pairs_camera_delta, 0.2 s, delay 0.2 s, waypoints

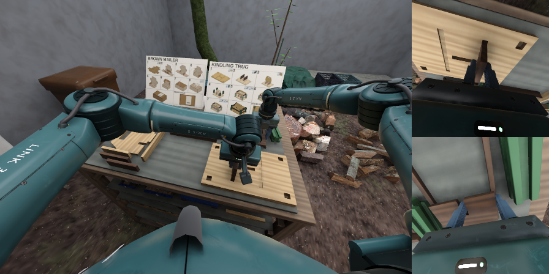R 260 -7 676, 0 73 68, 97 16 -17, 64. L 105 99 485, 7 54 84, -97 -17 18, 20. Base. Head -6 43. Camera 490, 0 -73 -68

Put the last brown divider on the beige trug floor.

R: position x=+0 y=-31 z=-29 grip=-10 | L: position x=+0 y=+0 z=+0 rotation rx=-0.1 ry=-0.2 rz=+0.1 | base forward=+0 left=+0 turn_left=+0.0
